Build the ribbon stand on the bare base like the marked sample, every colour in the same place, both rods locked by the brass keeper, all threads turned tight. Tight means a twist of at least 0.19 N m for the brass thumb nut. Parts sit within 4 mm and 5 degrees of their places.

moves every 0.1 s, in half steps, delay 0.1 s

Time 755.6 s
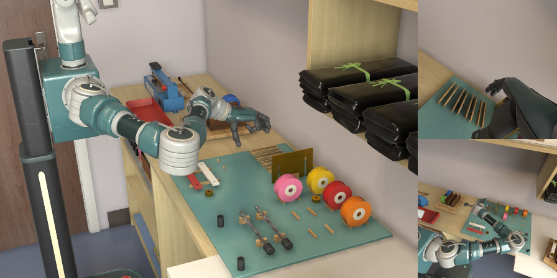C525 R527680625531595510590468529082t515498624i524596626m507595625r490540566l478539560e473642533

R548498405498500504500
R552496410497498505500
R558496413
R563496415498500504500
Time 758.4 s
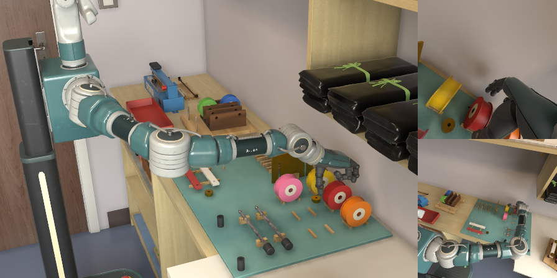C525 R579690563520598507592479532082t515498624i524596626m507596625r490540566l478539560e468640527

R498534499
R499526502
R496514503
hold
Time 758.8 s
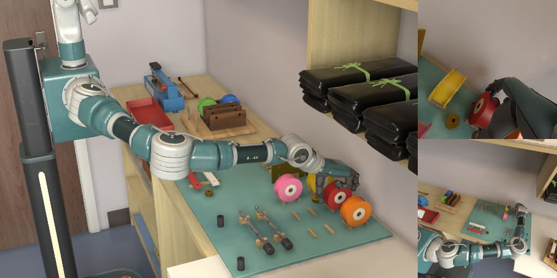C525 R579697563520598506592479532082t515498624i524596626m507595625r490540566l478539560e469642528

hold
R497498501t500503500i500498500m500497500
Rt500505500i500496500m500495500
Rt500505500i500496500m500495500
Rt500505500i500496500m499500500
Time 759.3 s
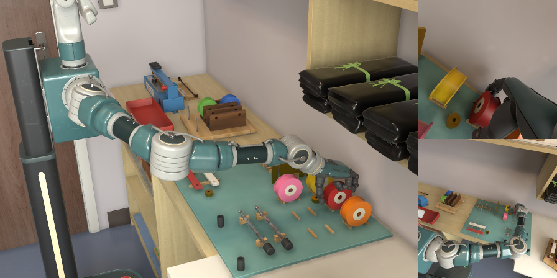C525 R579697563520598506592479532076t515502624i524593626m506593625r490540566l478539560e469642528

Rt500505500i500501500m500501500
Rt500501500i500501500m500499500
Rt500504500i500497500m500497500l500500499
Rt500508501i499493501m500494500r500500497l501500497
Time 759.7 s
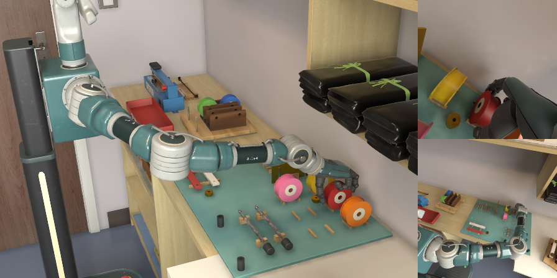C525 R579697563520598506592479532074t515504624i524593625m506593625r490540566l478539560e469642528

Rt500511500i499493500m500493499
Rr500500497l501501497
Rt501511500i500494500m500494500r500500497l501501497
hold
Rr500500497l500500498
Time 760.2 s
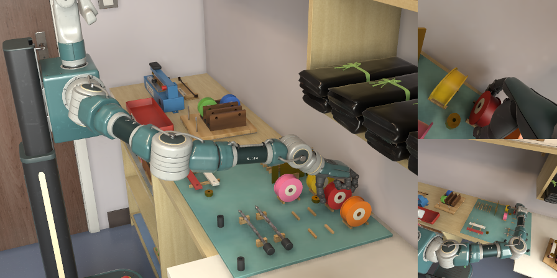C525 R579697563520598506592479532071t515505624i524591625m506591625r490540561l479540555e469642528

R496494503r500500497l500500498
R496476503
R496454503r500501498l500501498
R496430503
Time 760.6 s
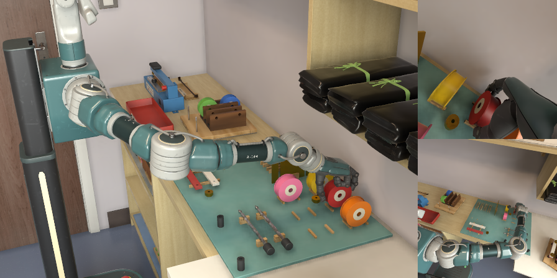C525 R579694563520598506592479532071t515505625i524591625m506591625r490540559l479540553e469642528

R496414504e499474497
R492408516t500512500r500501498l500501499e501470498
R485418530
R472446560
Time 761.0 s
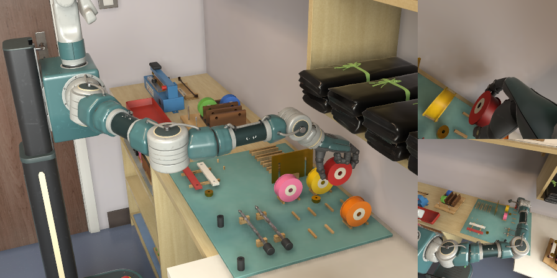C525 R578676565520598507592479532071t515505625i524591625m506591625r490542557l478541551e468636527

R463470587r499502499
R458488600500502500500
R456494604
R456498604e520498519
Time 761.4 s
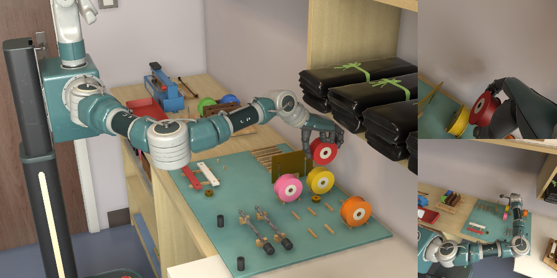C525 R570671583520598506593479531071t515505624i524591625m506591625r490543556l478542551e468635527

R456498604e522498522
R456498601500502500500e525496526
R456500601
R457498602
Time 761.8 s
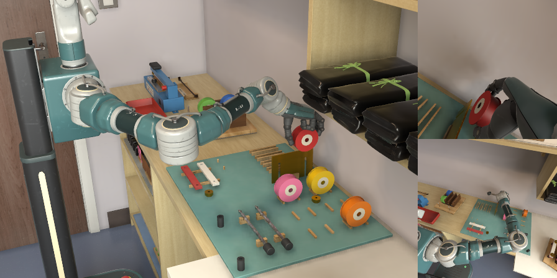C525 R561671605520598506593479530071t515505624i524591625m506591625r490543556l478542551e473634532

R456498604
R456498601500502500500
R456498601e539500560
R457498602e536496561
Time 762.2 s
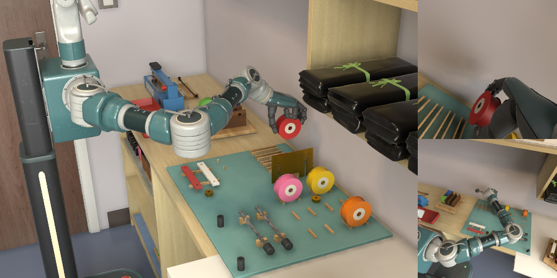C525 R552671628520598506593479529071t515505624i524591625m506591625r490543556l478542551e481635542

R457498602e536500570
R455500603e535500576
R455500603500502500500
R457496602
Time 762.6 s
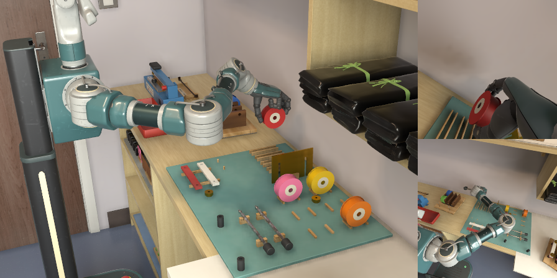C525 R544671647520598506593479529071t515505624i524591625m506591625r490543556l478542551e488635557

R457496602
R457498602e518498592
R457498602500502500500e513494594
R457500602e507494600
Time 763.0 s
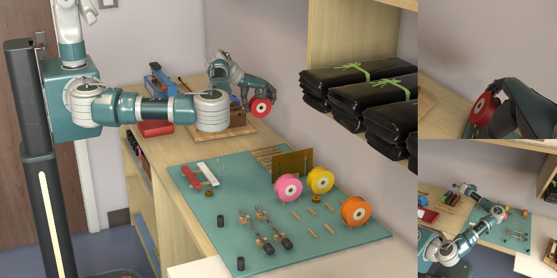C525 R534670672520598506594479528071t515505624i524591625m506591625r490543556l478542551e494635577

R456502601
R456498601
R457498602501502498500
R457498602e481494605
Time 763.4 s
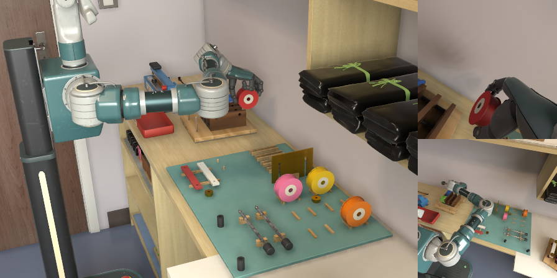C525 R526670692520598505594480528071t515505624i524591625m506591625r490543556l478542551e494634598

R456500601e473492605
R458504595500500500500e468496598
R464512585
R477522554
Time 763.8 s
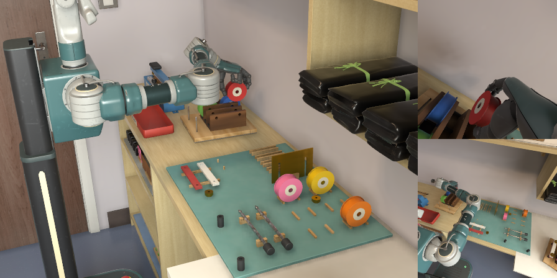C525 R517671716520598505594480527071t515505624i524591625m506591625r490543556l478542551e488633621

R488530523
R496520503
R498506499
hold
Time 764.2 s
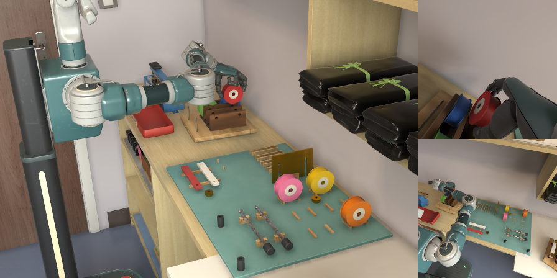C525 R514676721520598505594479527071t515505624i524591625m506591625r490543556l478542551e485636628

hold
R498500499500502500500
hold
R499502497
R502506496498502499500
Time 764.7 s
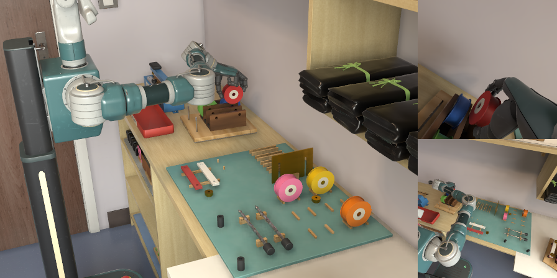C525 R515676721520598505594479526071t515505624i524591625m506591625r490543556l478542551e485636628

R504510497
R500510500
R498510499
R498510499
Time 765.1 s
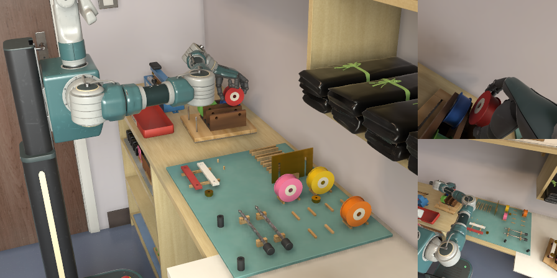C525 R515678720520598504595479525071t515505624i524591625m506591625r490543556l478542551e485637628

R498510499
R498510499
R497510501
R497510501
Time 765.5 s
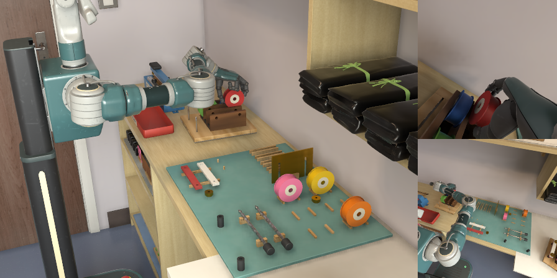C525 R515681720520598504595479525071t515505624i524591625m506591625r490543556l478542551e485638628

R498510499
R498510499
R498510499
R496512500
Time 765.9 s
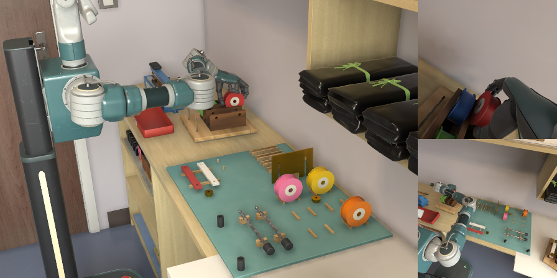C525 R515684720520598504595479525071t515505624i524591625m506591625r490543556l478542551e484640628

R496510498
R498510499
R500510500
R497510501
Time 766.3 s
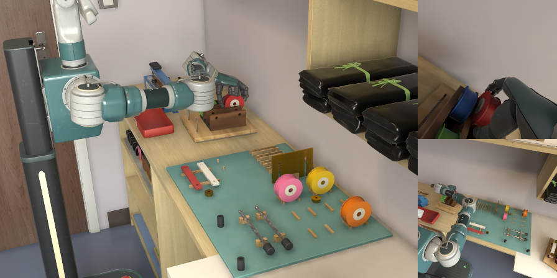C525 R515686720520598504595479525071t515505624i524591625m506591625r490543556l478542551e484641628

R497510501
R498510499
R498510499e499498502
R498510499
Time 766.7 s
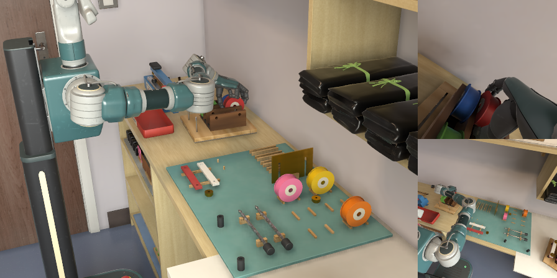C525 R515689720520598504595479525071t515505624i524591625m506591625r490543556l478542551e484643628

R498510499
R498512499
R498510499
R497508501
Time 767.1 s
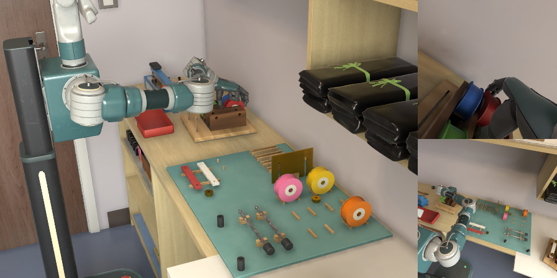C525 R515691720520598504595479525071t515505624i524591625m506591625r490543556l478542551e484643628

hold
R498500499
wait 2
Rt501508500i500496501m499496500
Rt500502500i500499500m500499500
Rt500499500i500501500m500501500
Rt500499500i500501500m500501500
Rt500498500i500502500m500502500
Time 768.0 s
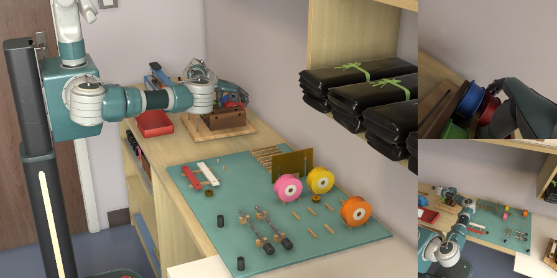C525 R515692720520598504595479525074t515503624i524592625m506592625r490543556l478542551e484644628

Rt500498500i500503500m500503500
Rt500497500m500503500
Rt500497500i500501500m500501500r500499502l500499502
R498494499r500498506l501497503
R494478499r500499504l501498505
R490458497t500498500i500501500m500501500r500497504
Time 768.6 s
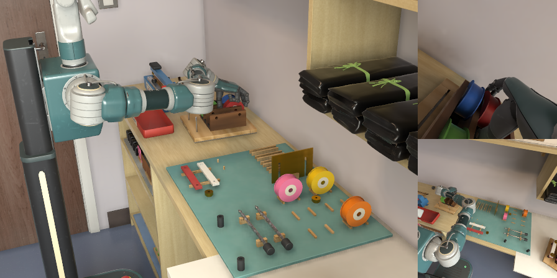C525 R515692720520598504595479525080t515499624i524595625m506595625r490542560l479539554e484644628

R493444492r500498504l500500502
R500446478l500500502
R519464445e525482450
R534486414498498499500r500500502l501500502e534488419
